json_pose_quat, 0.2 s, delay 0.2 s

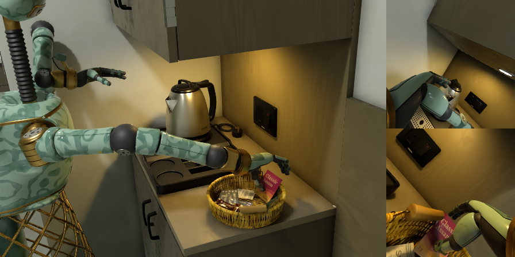R 632 -338 52, 47 0 -89, 88 5 46, 61, tips 13 3 104, 18 76 105, 4 78 105. L 301 27 289, 81 -55 -21, -57 -82 0, 81, tips 13 10 103, 18 -89 104, 3 -89 105. Camera 171 -1149 582, 27 89 -38, 95 -32 -6
{"right": {"position": [0.632, -0.338, 0.052], "rotation": [0.174, 0.671, 0.702, 0.165], "gripper": 0.061, "thumb": [0.013, 0.003, 0.104], "index": [0.018, 0.076, 0.105], "middle": [0.004, 0.078, 0.105]}, "left": {"position": [0.301, 0.027, 0.289], "rotation": [0.186, 0.743, -0.231, 0.600], "gripper": 0.081, "thumb": [0.013, 0.010, 0.103], "index": [0.018, -0.089, 0.104], "middle": [0.003, -0.089, 0.105]}}

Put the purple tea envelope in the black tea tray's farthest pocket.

{"right": {"position": [0.634, -0.337, 0.055], "rotation": [0.173, 0.670, 0.702, 0.168], "gripper": 0.047, "thumb": [0.013, 0.011, 0.104], "index": [0.018, 0.068, 0.105], "middle": [0.004, 0.070, 0.105]}}
